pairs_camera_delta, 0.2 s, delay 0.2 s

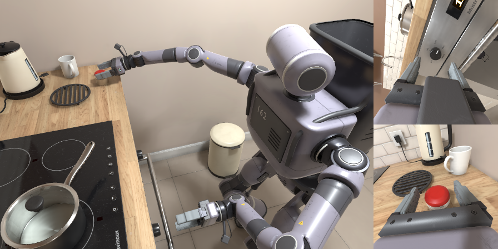R -431 -262 1257, -96 29 5, -16 -65 74, 87. L -23 322 830, -96 20 -21, -6 58 81, 75. Camera 1593, 0 -76 -65

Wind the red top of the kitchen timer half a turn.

R: position x=-1 y=+2 z=-1 rotation rx=-0.1 ry=-0.1 rz=-0.1 grip=-36 | L: position x=+0 y=+0 z=+0
